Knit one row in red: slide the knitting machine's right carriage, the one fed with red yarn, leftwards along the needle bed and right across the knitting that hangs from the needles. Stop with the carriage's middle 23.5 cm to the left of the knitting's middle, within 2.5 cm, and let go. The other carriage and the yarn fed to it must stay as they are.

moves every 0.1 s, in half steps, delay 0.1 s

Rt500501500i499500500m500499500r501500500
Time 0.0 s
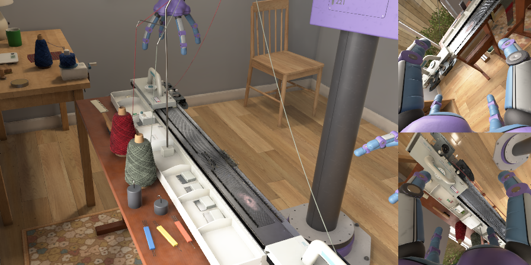C528 R478614650500600500544500410195t500390679i609500679m500609679r391500679 L627650483418552479474499597196t500610679i610500679m500390679r390500679

R495504505500496500500t500512500i488500500m500488500r512500500
R486510515502488499500
R474518528503480497500t500510499i489500499m500489499r511500499
R464526542503470495500t500506499i490500499m500490499r510500499
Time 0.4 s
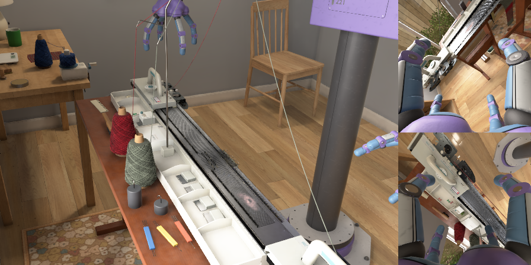C528 R476616653501600501551500414175t500403679i597500679m500597679r403500679 L627650483418552479474499597196t500610679i610500679m500390679r390500679

R459532553503464495500t500505500i489500500m500489500r511500500
R458536557503462495500t500506500i488500500m500488500r512500500
R459536555500464494500t500507500i487500500m500487500r513500500
R461536556498466493500t500508500i488500500m500488500r512500500
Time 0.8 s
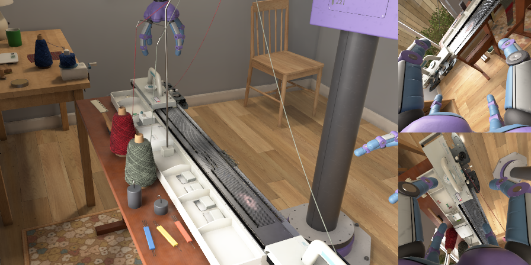C528 R467623664506600503572498431153t500410679i583500679m500583679r417500679 L627650483418552479474499597196t500610679i610500679m500390679r390500679

R462536552496470493500t500508500i488500500m500488500r512500500
R465534549491472494500t500509500i488500500m500488500r512500500
R468534545487476495500t500509500i488500500m500488500r512500500
R470538544485478494500t500510500i488500500m500488500r512500500
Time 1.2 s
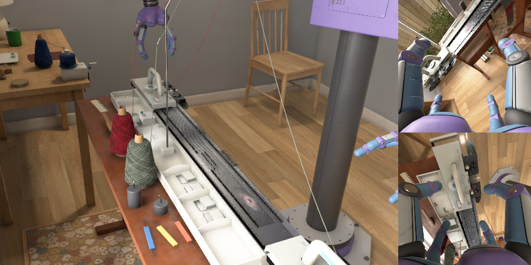C528 R461629673510599499583491446131t500420679i570500679m500570679r430500679 L627650483418552479474499597196t500610679i610500679m500390679r390500679

R473540539483482494500t500510500i488500500m500488500r512500500
R481542534481486495500t500512500i490500500m500490500r510500500
R485546533476488496500t500512500i495500500m500495500r505500500
R486548529474492495500t500512500i497500500m500497500r503500500
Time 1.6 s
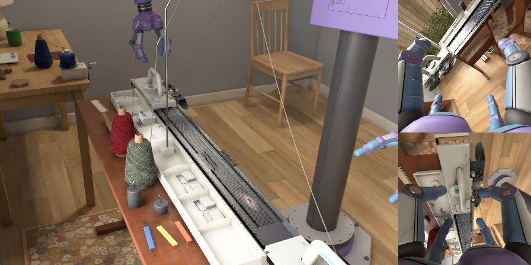C528 R456638681516598487589480459104t500433679i557500679m500557679r443500679 L627650483418552479474499597196t500610679i610500679m500390679r390500679

R488548524474496495500t500501500i497500500m500498500r503500500
R491544520474498497500t500508498i484500496m500484496r516500496
R492538514477498500500t500505500i499500500m500499500r501500500
R493530513481500501500t500511498i489500497m500489497r511500497
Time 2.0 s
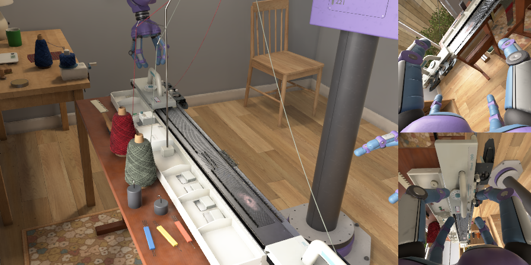C528 R454647686520593469589470467086t500443678i548500677m500549677r452500677 L627650483418552479474499597196t500610679i610500679m500390679r390500679

R496526509483502502500t500501501i507500502m500507502r492500502
R496522509487502503500i506500501r494500501
R496514507491502502500i508500502r492500502
R497510503494500500500
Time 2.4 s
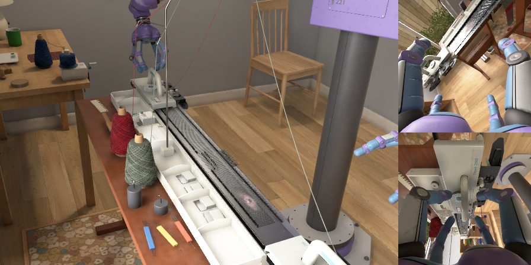C528 R453652687519589458590467470088t500446679i553500679m500553679r446500679 L627650483418552479474499597196t500610679i610500679m500390679r390500679

hold
hold
R500500500500502500500
hold
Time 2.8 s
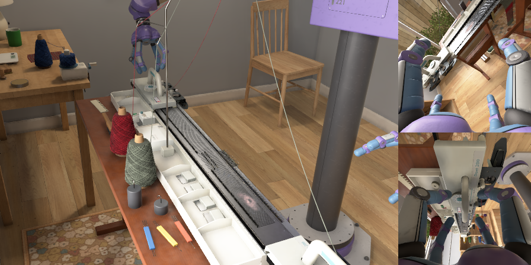C528 R453653688519588457590467471089t500446679i554500679m500554679r446500679 L627650483418552479474499597196t500610679i610500679m500390679r390500679

hold
R500506500t500507500i493500500m500493500r507500500
R500512500t500512500i488500500m500488500r512500500
R501514498t500512500i488500500m500488500r512500500
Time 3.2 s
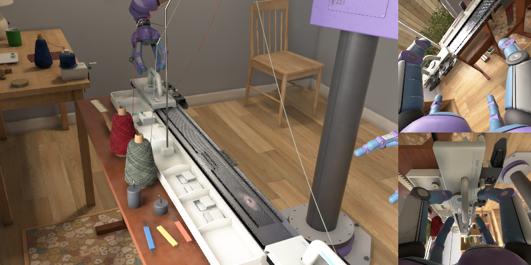C528 R453654688518588457589467470077t500452679i549500679m500549679r451500679 L627650483418552479474499597196t500610679i610500679m500390679r390500679

R501510498t500512500i488500500m500488500r512500500
R500508500t500512500i488500500m500488500r512500500
Rt500512500i488500500m500487500r512500500
Rt500512500i487500500m500487500r513500500
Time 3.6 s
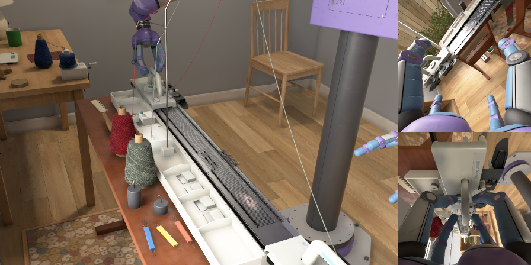C528 R453656687518588457589467470047t500467679i535500679m500534679r465500679 L627650483418552479474499597196t500610679i610500679m500390679r390500679

Rt500512500i487500500m500487500r513500500
Rt500512500i487500500m500487500r513500500
Rt500503499i495500498m500495498r505500498
Rt500509493i483500489m499483489r515500490
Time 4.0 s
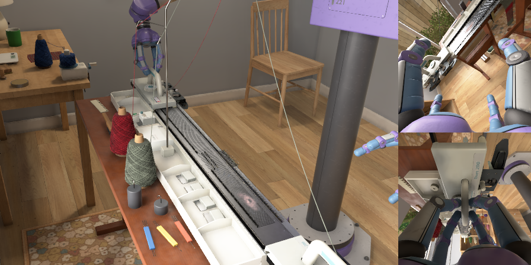C528 R453656688518588457589467470027t500477680i525501681m501524681r477500680 L627650483418552479474499597196t500610679i610500679m500390679r390500679

R500502500t500518487i472499480m499471480r525500482
Rt500522485i469498478m498469478r528501480
R498498501t500522486i472495482m497469479r527503482
Rt500524484i471493480m495468477r528505480
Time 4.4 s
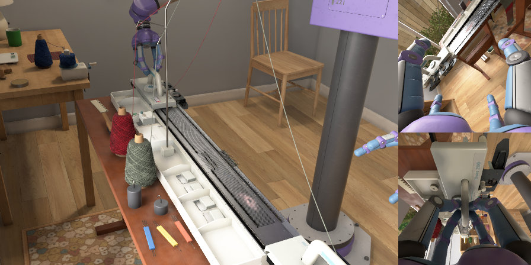C528 R453656687518588457590467470021t500479677i518504675m503520676r482497675 L627650483418552479474499597196t500610679i610500679m500390679r390500679

Rt500527481i468492476m494464473r531506477
R502496494i468491476
R507496481i468490476
R516496461498500499500i469489477m493465473r530507477
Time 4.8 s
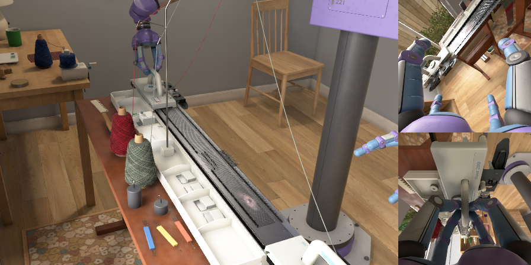C528 R453656687518589457590467470019t500479676i518504674m504518676r484496674 L627650484418552479474499597196t500610679i610500679m500390679r390500679

R527496437496500499500
R534496418i468488477m491466474r530509478
R540496403496500499500 L500500500
R545496392494500498500i469487477r530510478
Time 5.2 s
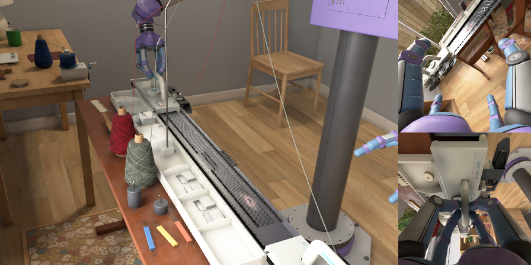C528 R459656674519588457590467471019t500480676i518504675m504518676r484496674 L627650483418552479474499597196t500610679i610500679m500390679r390500679

R548496388
R548496388495502497500t501527481i469485477m490466474r530511478
R546496388493502496500
R546498388492500498500t501528480i469484477m489466473
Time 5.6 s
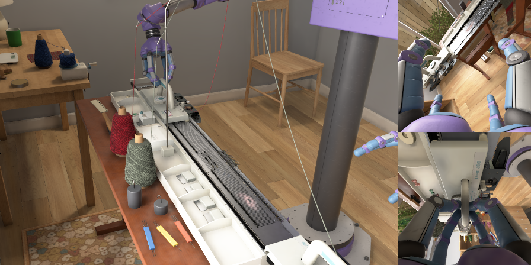C528 R468656653520587455589465471019t500480676i518504675m504518676r484496674 L627650483418552478474499597196t500610679i610500679m500390679r390500679

R548496388492500498500
R548496388t501528480i469482477r530512477
R546498388
R546498386492500498500t501527480i470481477m488465473r530513477
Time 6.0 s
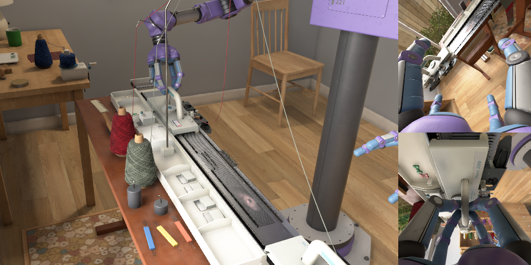C528 R477656631520586454589464472019t500480676i518504674m504518676r483496674 L627650483418553478474499597196t500610679i610500679m500390679r390500679

R546498388t501528480
R546496388492500498500t501528480i470480478m487465473r530514477
R546496388492502498500
R548496386493502496500t501528480i470478478r531515477
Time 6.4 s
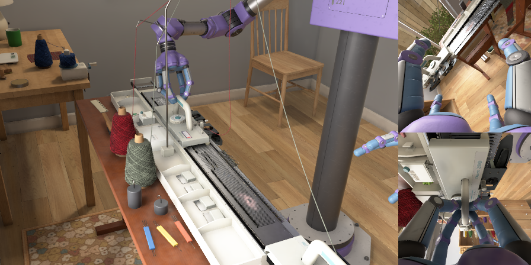C528 R487656610521585452589463473019t500480676i518504674m504519676r483497674 L627650483418552478474499597196t500610679i610500679m500390679r390500679

R546498388492500498500t501527481m486465473
R546498388492500498500t501527481i471477478
R546498388492500498500t501527481i471476478m486465472r531516476
R546498388492502498500t502527481m485465472
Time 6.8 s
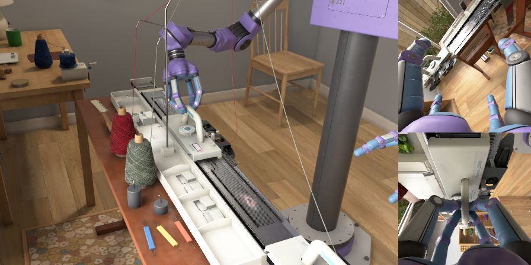C528 R497656585522584450588461474019t500480675i518504674m504519676r483497675 L627650483418552478474499597196t500610679i610500679m500390679r390500679

R548498388492502498500t502528480i471475478
R545498390492500498500t502527481r531517475
R546498388490500497500t502527480
R548498386t502527481m484464471
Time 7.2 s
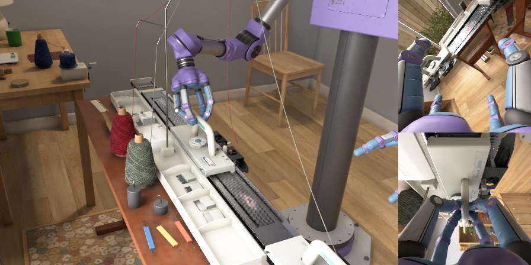C528 R505656567523583449588460475019t500480675i518504674m504519676r483497675 L627650484418552478474499597196t500610679i610500679m500390679r390500679

R549498384490502497500t502527481r531518475
R549498384t502527481m483464471
R549498384491500496500t502527481i471475479
R549498383490500497500t502527481
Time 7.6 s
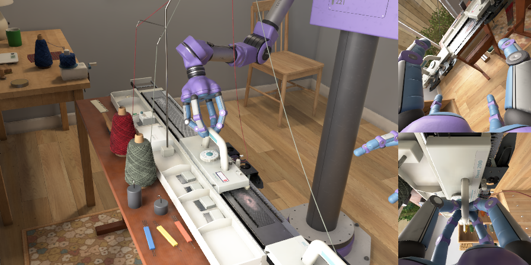C528 R514656545523582447588459475019t500480675i518504674m504519676r483497675 L627650484418552478474499597196t500610679i610500679m500390679r390500679

R550498381488502497500t502527481m482464470r531519475
R549498383t502527481i472475479
R549498384490502497500t502527481m482463469
R547496392490502497500t502527481
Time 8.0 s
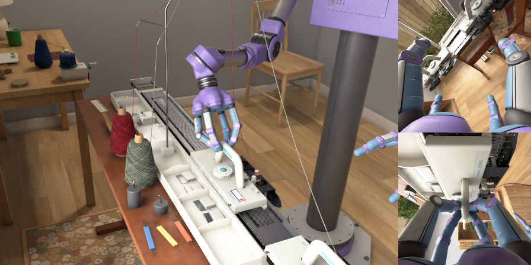C528 R524656523524580446587457476019t500481675i517505674m504519676r483498675 L627650483418552478474499597196t500610679i610500679m500390679r390500679

R541496405490502497500t502527482m481463469r532520475
R534498418490502497500t502527481i472475480r532520474 L502500501
R528498431490502497500t502527481m481462468
R522496448t502527481
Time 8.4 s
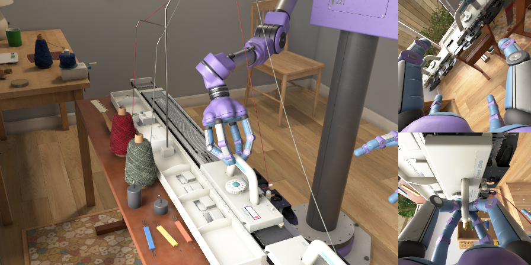C528 R532656504525579444587457477019t500481675i517505674m503519676r483498675 L627650484418552478474499597196t500610679i610500679m500390679r390500679

R516496463490502497500t502527481
R510496476t502527481m480462467r532521473
R506496485t502527481i473475480
Rt503527481r533521473
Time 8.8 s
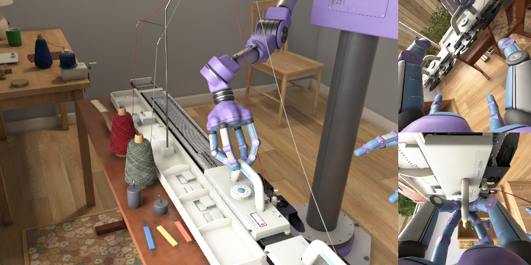C528 R533656500524579444587457477019t500481675i517505674m503519676r483498675 L627650484418552479474499597196t500610679i610500679m500390679r390500679

Rt503527481
Rt503527481i473475481m479461466r533522473
Rt503527481
Rt503527481
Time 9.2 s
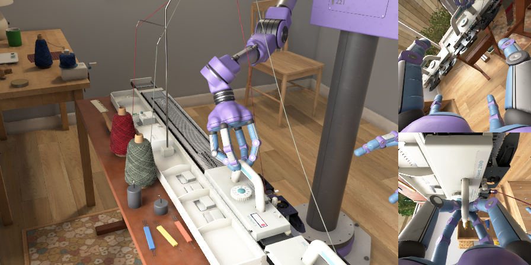C528 R534656500524579444587457477019t500481675i517505674m503519676r483498675 L627650484418552479474499597196t500610679i610500679m500390679r390500679

Rt501514492i484490491m492475484r520508487
Rt500500499i499500500m500499500r501500500
R501496496t500498500i502500500m500502500r498500500
R501496498t500496500i504499500m499504500r496501500
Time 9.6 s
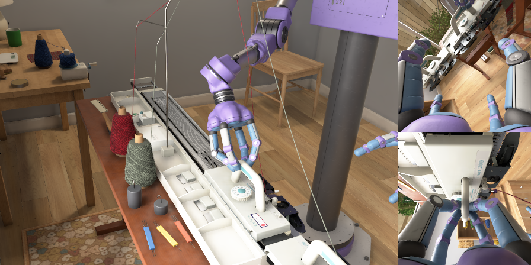C528 R534656500524578443587456477022t500479675i519506674m505520677r482496676 L627650484418552479474499597196t500610679i610500679m500390679r390500679

R500496500t500489501i512497501m497514500r485503501
R499496502t500473502i530495503m495530501r468504502
R497496505t500471502i532496503m496531501r466503502
R496494509t500482502i522497503m498520501r479501502
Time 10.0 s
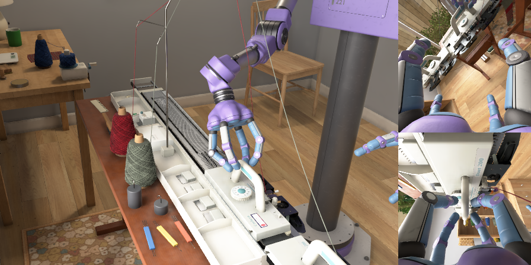C528 R533655500525577441587455478071t500454678i543501677m501545678r456500678 L627650484418552479474499597196t500610679i610500679m500390679r390500679

R492486516i509499502m499507501
R489476528
R481464541
R476456554
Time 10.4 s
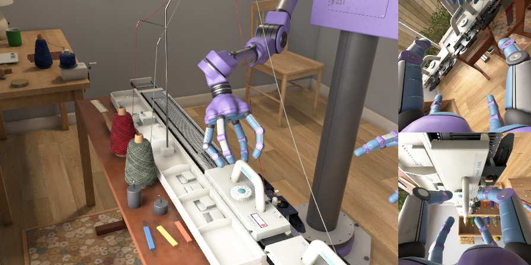C528 R531651504524577441587455478085t500448679i553500679m500552679r447500679 L627650484418552479474499597196t500610679i610500679m500390679r390500679

R467454562
R464456567 L498500499
R464464567
R465472563
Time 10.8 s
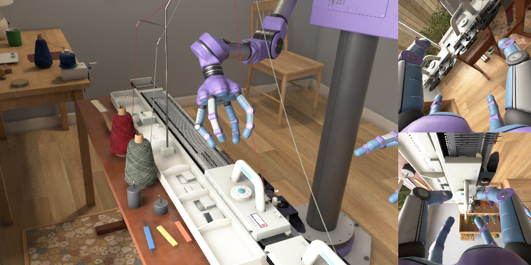C528 R525642517524577440587455478085t500448679i552500679m500552679r447500679 L627650483417552479474499597196t500610679i610500679m500390679r390500679

R470480550
R479488534
R487494517
R494498509
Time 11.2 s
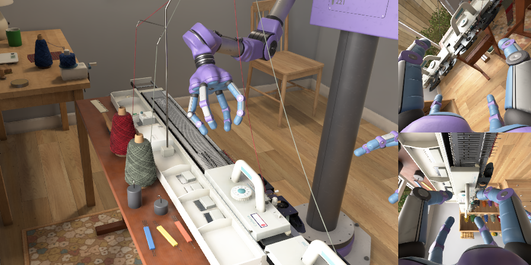C528 R519638527524577440587455478085t500448679i552500679m500552679r447500679 L627650483418552479474499597196t500610679i610500679m500390679r390500679

hold
hold
hold
hold
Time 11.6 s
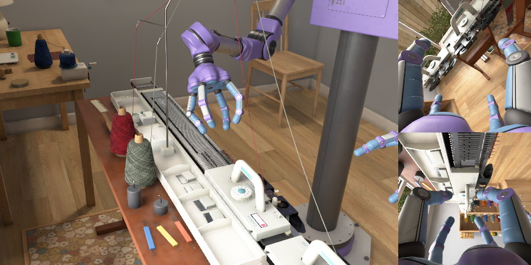C528 R519638527525577441586455478085t500448679i552500679m500552679r447500679 L627650483418552479474499597196t500610679i610500679m500390679r390500679

hold
hold
hold
hold
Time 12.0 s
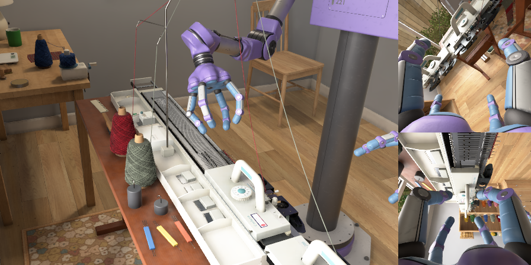C528 R519638527525577441586455478085t500448679i552500679m500552679r447500679 L627650483418552479474499597196t500610679i610500679m500390679r390500679

hold
hold
hold
hold
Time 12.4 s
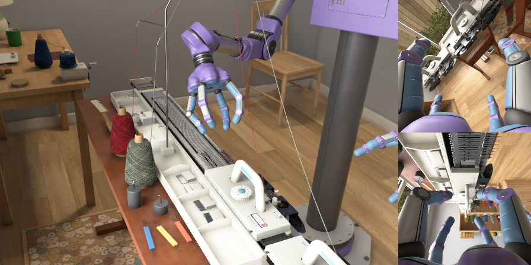C528 R519638527525577441586455478085t500448679i552500679m500552679r447500679 L627650483418552479474499597196t500610679i610500679m500390679r390500679

hold
hold
hold
hold
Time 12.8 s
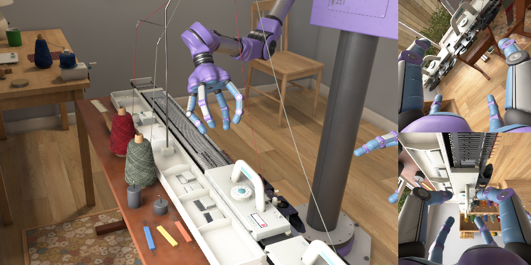C528 R519638527525577441586455478085t500448679i552500679m500552679r447500679 L627650483418552479474499597196t500610679i610500679m500390679r390500679

done
